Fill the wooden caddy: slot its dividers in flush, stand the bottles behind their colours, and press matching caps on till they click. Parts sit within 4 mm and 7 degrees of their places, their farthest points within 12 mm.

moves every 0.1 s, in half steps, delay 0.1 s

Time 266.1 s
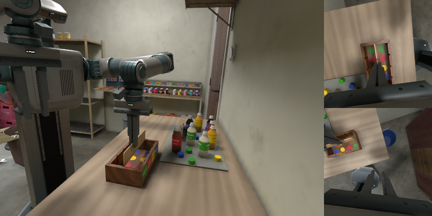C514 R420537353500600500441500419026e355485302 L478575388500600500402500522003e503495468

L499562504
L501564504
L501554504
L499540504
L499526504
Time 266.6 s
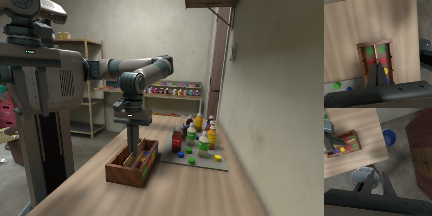C514 R420537353500600500441500419026e355486302 L478584388500600501402500522003e503499467

hold
hold
hold
L499508504498500501514
hold
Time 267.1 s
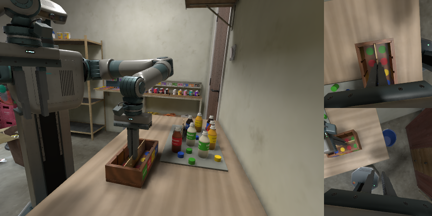C514 R420537353500600500441500419026e355486302 L478587388501600500402500522008e503501467

L501502502
L498496501500500500500
L498494501
L498484501
L501466502
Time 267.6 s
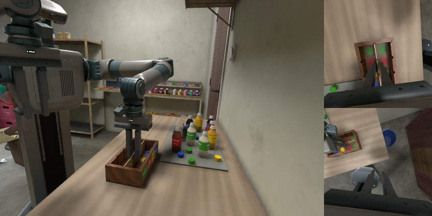C514 R420537353500600500441500419026e355485302 L478587388500600500402500522017e503501467

L504434505
L508408514
L526400538
L547410565500500500503
L567440591500498500500
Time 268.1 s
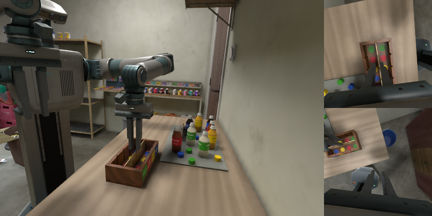C514 R420537353500600500441500419026e355485302 L480573391500600500402500522017e504492474

L577472606e520490611
L582494613501498502500e518502618
L584504615501498502504e513506621
L585508617
L585508617502498499500
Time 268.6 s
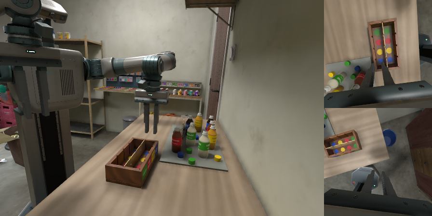C514 R420537354500600500441500419026e355485301 L496569412500600500402500521024e507492499

L585508617
L585508617
L587508616500498500500
L587508616500498500503e484516601
L586508614e480512596
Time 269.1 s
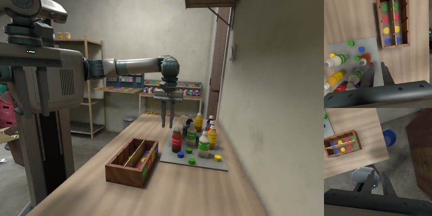C514 R420537354500600500441500419026e355485301 L514570435499600500402499520024e506496522

L584510613501498498500e479514585
L577520606e481516570
L568532595502498499500
L547540567
L526542538
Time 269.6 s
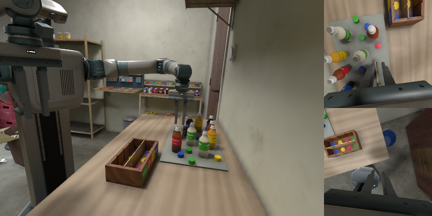C514 R421537354500600500441500419026e355485302 L530575456499600500402499518027e502499537

L511532516
L501520504
L498510501
hold
hold
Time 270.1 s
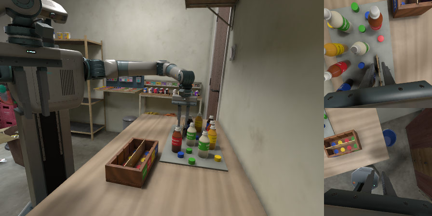C514 R421537354500600500441500419026e355485302 L533580459499600500402499518027e502501538

hold
L498498501
hold
L496498499
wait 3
L497508497
L496518495499502498500
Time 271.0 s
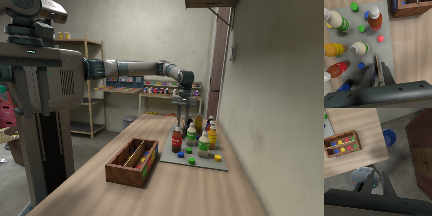C514 R421537354500600500441500419026e355485302 L532581459500600500402500518027e502501538

L496528495
L497532497
L498528499
L498522501
hold
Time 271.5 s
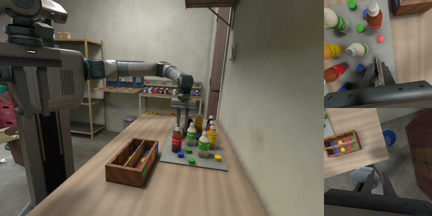C514 R421537354500600500441500419026e355485302 L532586458500600500402500519027e502503537

hold
hold
L498498501500500500473
hold
hold
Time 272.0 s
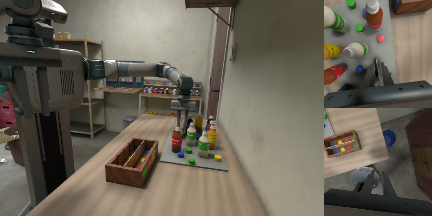C514 R421537354500600500441500419026e355485302 L532588458500600500402500519007e502504537

hold
hold
hold
R498484501 L496484499
R501470504 L496464499
R514454512503498495500 L492430494
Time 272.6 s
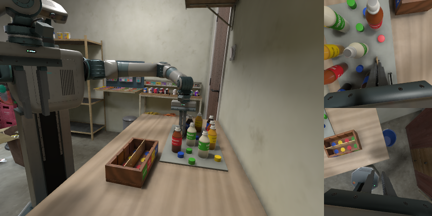C514 R421536354500600500441500419026e355484302 L533586458500600500402500519003e502503537

R525446522505496488500 L486406489499500502500e499462496
R533454526512494478500 L482408480493498511500
R537466527516492468500 L476424474484496524500
R543474531520490461500 L466434464477496534500
R551476537521488458500 L460434456472496540500
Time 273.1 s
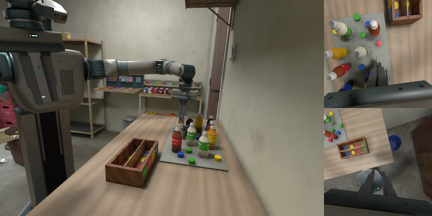C514 R427528358512599506445512418026e355483302 L530571455493600495402494518003e502498537

R556474542522488456500e471530488 L456430450470496540500
R559472543522488456500e476534488 L454428449471496542500
R559472545522488456500 L453426447471496542500
R557472544522488456500 L452426445469496543500
R557470546522488456500 L454426445469496543500
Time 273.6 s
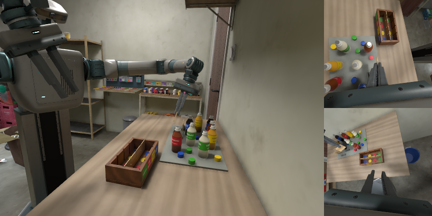C514 R440522367542587524461542418026e349490299 L520556444463589473407468519003e502499536

R557468544522488456500 L455424447469496543500
R557468544524488455500 L456422449469496543500
R557468544524488455500 L456422449471496542500e504510486
R555468544522488456500 L456420449471494542500
R553466545522490456500 L456420449471494542500
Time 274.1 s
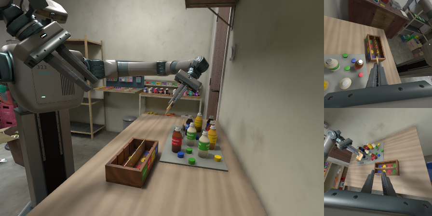C514 R451517375561569540482561423026e348499298 L512543434443570457418448525003e503501534

R553464545522490456500 L456420450469496543500
R553464545522488456500e508564500 L458418450469496543500
R550464543522488454500e514568504 L460418449469496543500
R550464542522488454500e516570506 L460418451469496543500
R545466541524488455500 L460418451469494543500
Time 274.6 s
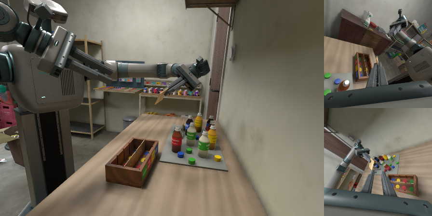C514 R463510385575538555511574434026e350514298 L503525423427537442437432536003e504506532

R542468537524488455500 L462418455469494543500
R534470532522490456500 L468428462471494542500
R531472528520490456500 L471438467472496540500
R542476537516492468500 L466440462478496532500
R557482550 L459438454485498521500
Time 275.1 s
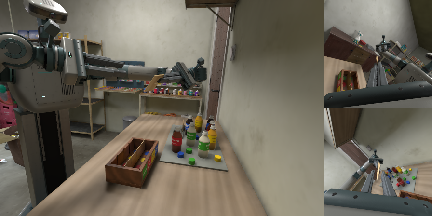C514 R471504392577507564538576447026e355529301 L497511415423504436456425549003e504514531

R557486550 L457444454e507496475
R548492542 L461460461e507490475
R529496527501502498500 L472474475e504490486
R515498516e526506511 L481484485498500501500e503494489
Re512504505 L488492493
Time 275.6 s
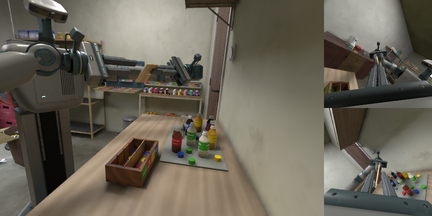C514 R481503399576502565541575449026e368533306 L491504408424498435459424551003e505513528

R502496506500500500500 L493494496
R499498504 L495496497
R499498502
hold
hold
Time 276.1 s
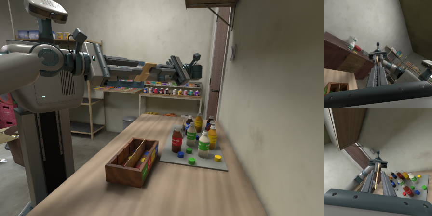C514 R481503400576503565541575449026e369532306 L490503407424497436459425551003e505512528

hold
R504500507
R511500516
R521502523
R527500527
R524500524
R516498518
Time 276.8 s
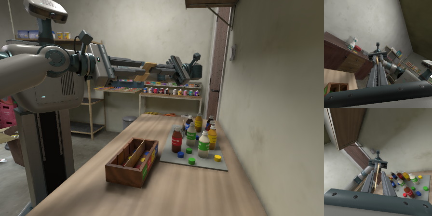C514 R485503403576503565541575449026e373533308 L490503407424497436459425551003e505512527

R507498510
hold
hold
R498498501500500500474
hold
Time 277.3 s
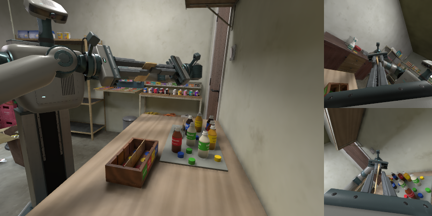C514 R487503405576503565541575449026e376534310 L490503407424497436459425551003e505512527

hold
hold
R496498501
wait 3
L496498499500500500523
hold
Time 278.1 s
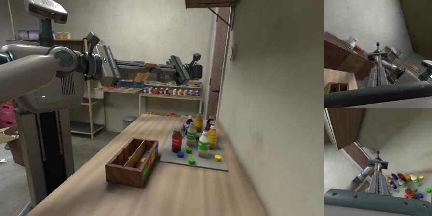C514 R487503405576503565541575449003e377534310 L490503407424497436459425551003e505512528

hold
hold
R496498499 L499498502
R485498490 L509498510
R473500479 L524500524
R460514464499500502500 L545506547
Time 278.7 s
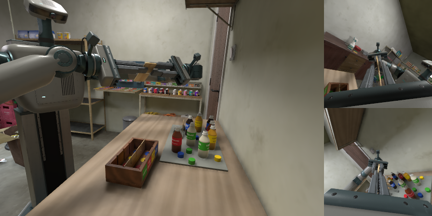C514 R486504404576503565541575449003e375534309 L492503408424497435459425551026e505512528

R457530452494500508500 L562514567501500498500
R465540458486500517500 L561524574507500489500
R479544471477502528500 L550534571515502479500
R490550482471502536500 L538550572521504471500
R497556484468502541500 L533564578527504463500e494468523
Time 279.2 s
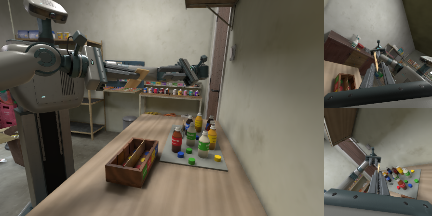C514 R480511396575519563531574441003e367526304 L503509422424508436453425547026e503511533

R501564483467502543500 L534574586530504460500
R503568480466502541500 L537576589531504457500
R502570479466502541500 L538580593531504457500
R500570479466502541500 L538580593531506457500
R500570479466502541500 L539580595531506457500
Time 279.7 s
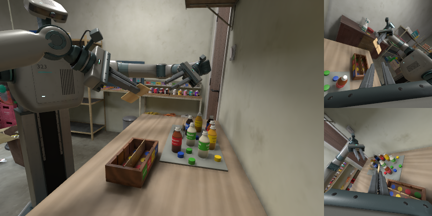C514 R481524393567550555512566426003e372515305 L510523438428538442436432535026e501507539

R499570477466502541500 L539578595531506457500e486476529
R499568477466502541500e559444530 L541578594531504457500
R499566475466502541500 L541576596531504457500
R497564476466502541500 L541576596531504455500
R497564476466502541500 L544574598531504455500
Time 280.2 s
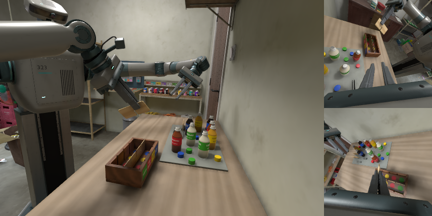C514 R482538389549578540494549413003e382504309 L519539457442568455419447525026e498503547

R497564476466502541500 L544574598531506457500
R497564476466502541500 L544572598533504457500
R497562476466502541500 L544572598533504457500
R495560476466502541500 L545572597531504457500
R494550479466502541500 L545570597531506457500
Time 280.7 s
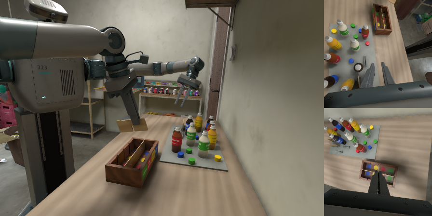C514 R482553384520596517481521404003e399495322 L529557479468592476406472518026e492503557

R492544479468502539500 L545568597531504457500
R495554483474502531500 L543562589531504457500e477504534
R497570484481502520500 L538556578529504458500
R499572488 L530560566523504466500
R498562492 L524566551516502476500
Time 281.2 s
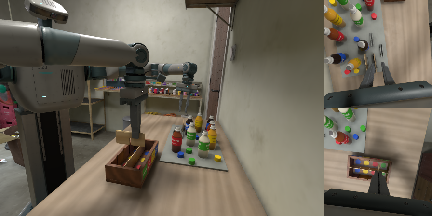C514 R482565380500600501478501402003e410496332 L538570496495600496402496518026e487504565

R497538497 L515566535
L508556521
R498506501 L501536510
hold
hold
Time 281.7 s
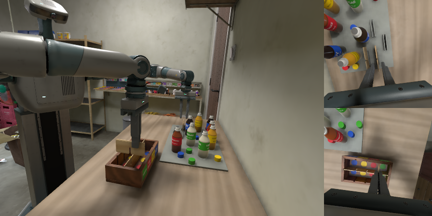C514 R482570380500600500478500402003e411498332 L540580501500600500402500518026e486507567

hold
hold
hold
hold
L498496499
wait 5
R498504499 L499508498500502500500
R498510499500498500500 L499518496
R498516499 L499530498
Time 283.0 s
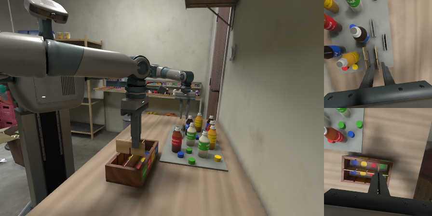C514 R482571380500600500478500402003e411499332 L540582501500600500402500518026e486507567

R498518499 L499532498
R498520499 L498528499
R498524499 L498520499502500499474
R498538499 L498512499
R498552499
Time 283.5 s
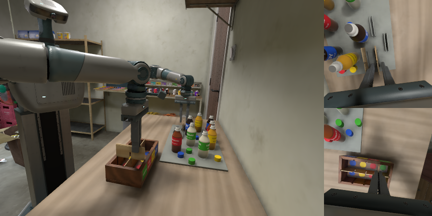C514 R482576380500600500479500402003e411502332 L541587501500600500402500518003e486509566

R498560499
R498564499
R498554499
R496542499
hold
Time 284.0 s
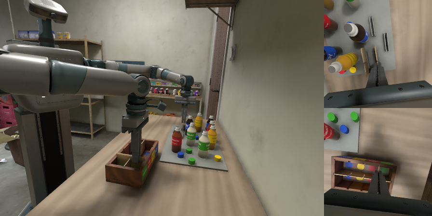C514 R482585380500600500479500402003e412507333 L541587501500600500402500518003e487509566

hold
hold
hold
hold
R498506499500500500514
hold
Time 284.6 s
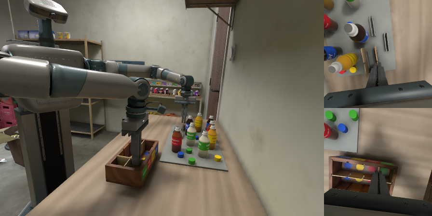C514 R482586380500600500479500402003e411508333 L541587500500600500402500518003e487509566

hold
hold
R496490501 L496494501
R496476501 L496478501
R496450501 L494452495
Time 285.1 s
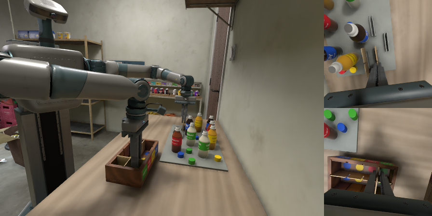C514 R482587380500600500479500402017e411508333 L541587501500600500402500518003e486508566

R494418502e501450502 L489416484
R495404504505500494500e489446491 L479406473495500506500
R493410506511500486500e474458474 L472416460486498517500
R495426510518500476503e453478454 L459434445479498529500
R496434514524498470500 L452438429473496537500
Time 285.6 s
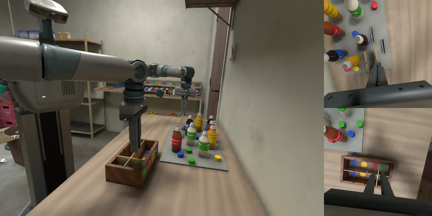C514 R481571381506600505479506402020e407500329 L537572495493600495402494518003e487505565

R496434514529498464500 L443438415473496541500
R494430516530498462500 L437434408471496542500e527488459
R492426517532498461500 L437432406471496542500
R491422519532498461500 L437430406469496543500
R491420519532498461503 L437430408469496543500
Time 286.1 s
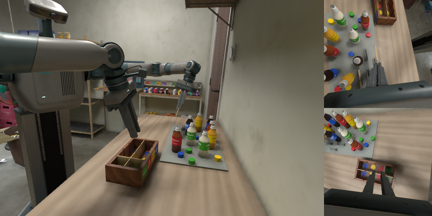C514 R481557384531592525485530406020e392501316 L525559477466591475407470519003e492503558

R491420517532498461500 L437430408469496543500
R491420517532498461500 L439430407469496543500
R490420515532498461500 L439428407469494543500
R488418516532498461500e433534466 L439428407469496543500e518504468
R488418516532498461500 L441426407469494543500e516508470
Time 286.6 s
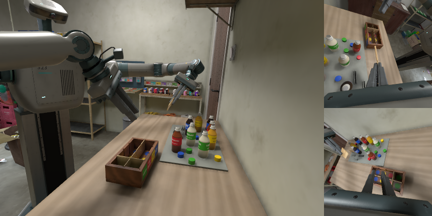C514 R480543387551575542496551414023e381506308 L515547460445572458417450524003e495504553

R488416516532498459503 L442426409469496543500
R488416514532498459500 L442426409471494542500
R488416514532498461500 L442426411469496543500
R486414515532498461500 L442424411469496543500
R486414515532498461500 L444424410469496543500
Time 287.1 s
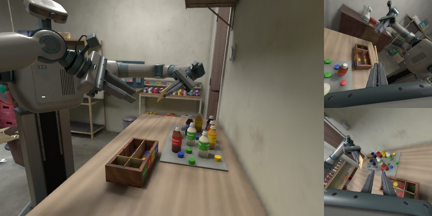C514 R478526390567548556513567427026e368514303 L503532442429543444433434534003e498507547

R483414513530498460500 L447422412469494543500e515524466
R485420513532498459500 L451428419471494542500
R488432510532498459500 L457436431471494542500
R496440516529498464500 L458444437475496537500
R510442526521500473500 L455448432481496527500
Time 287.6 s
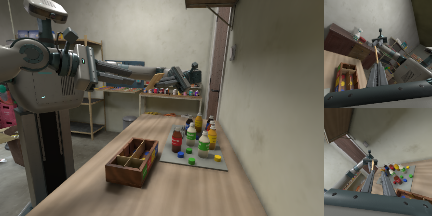C514 R476509393576512564535575444026e360528302 L493517424423506436455425548003e501514541

R519450536514500483500 L453454435
R525466536508500491500 L456464444
R524480531 L465474460
R516492520 L476484476
R510496512e516496506 L485490486
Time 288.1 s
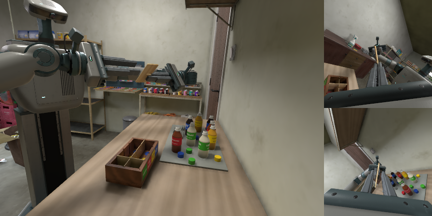C514 R481503399576503565541576449026e368532306 L485511414424498435459424551003e502515536

R504498507
R501498504 L493496496
hold
hold
hold
hold
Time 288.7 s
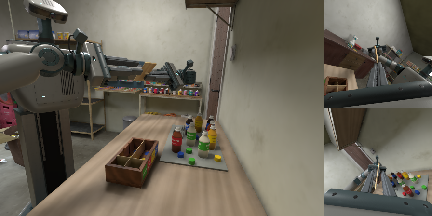C514 R482503400576503565541576449026e369531306 L484510413424498435459424551003e502515535

hold
R502498506
R507500510
R518500518
R523500522
R523500522
R516498520
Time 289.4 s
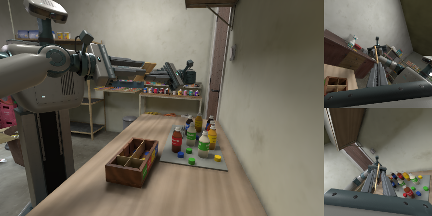C514 R485503403576503565541576449026e374533308 L485510413424498435459424551003e502515535

hold
R502498506
hold
R498498499500500500474
hold
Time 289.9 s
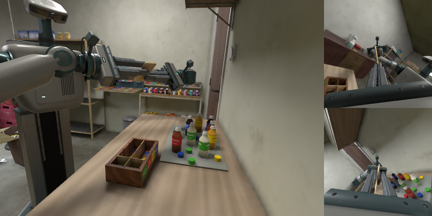C514 R487503404576503565541576449018e376533310 L485510413424498435459425551003e502515535

R496498501
R496498501
hold
hold
L498498501500500500523
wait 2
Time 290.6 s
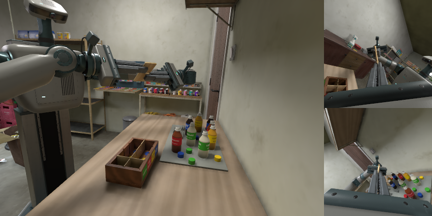C514 R487503404576503565541576449003e376533310 L485510413424498435459424551017e502515535

L496498499
R490498495 L502498506
R479498485 L513498515
R467508472498500501500 L535502533
R458524463495500506500 L558508556e494496516
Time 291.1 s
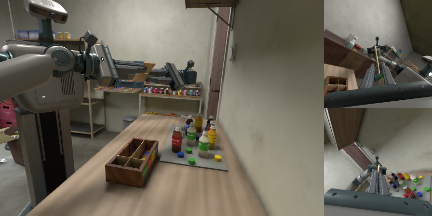C514 R485504403576503565540576449003e373533308 L487511415424498435459424551026e502515536

R462538463489500514500 L569516569503500495500
R474544474480500525500 L562526569511502486500
R488548487472502533500 L553538566518504476500
R498552494470502538500 L549550567523504466500
R503562495468502541500 L551562573528504460500
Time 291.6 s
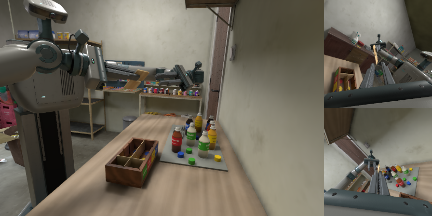C514 R481513398575524562528574439003e368523304 L500517429423510437452426546026e501512540

R505566496466502541500 L553568580529504458500
R505570496466502541500 L554570582531504457500
R505570496466502541500 L556572583531504457500
R505570494466502541500e560434526 L559572585531504457500e496472507
R504570493466502541500e561436530 L559572585531506457500
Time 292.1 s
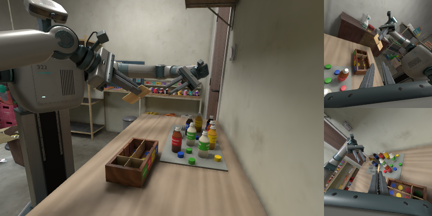C514 R482527397564557552507563423003e378510307 L511531445430544444432434533026e499507544

R504568493466502541500 L559568587531506457500
R502568491466502541500 L559568587533506457500
R502568491466502541500 L559570587533504457500
R502566491466502541500 L561568586531504455500
R502564491466502541500 L561566586531504455500
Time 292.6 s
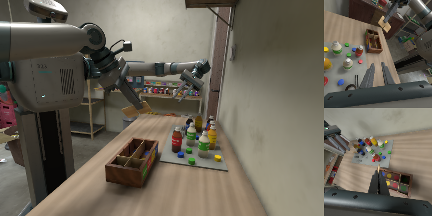C514 R484541395543583536491544410003e392499315 L524546462446573459416451523026e497503548

R502562491466502539500 L564564588531504455500
R500562492466502539500 L564564588531506457500
R499560490466502539500 L564564589531504457500
R497554490466502541500 L564564589531504457500
R497544490468502541500 L564562589531504457500
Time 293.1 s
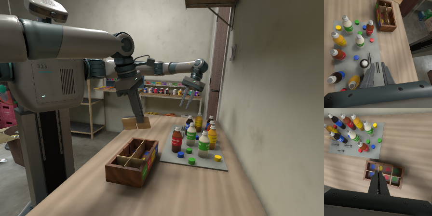C514 R484554394518597514481518403003e407493329 L537560480470593478405474518026e495502553

R496548493471502536500 L560558584531506457500
R498564494478502525500 L556552577531504457500
R501572496 L550552564526504461500
R501568496493500506500 L541558555521502471500
R499550498 L529562541513502481500
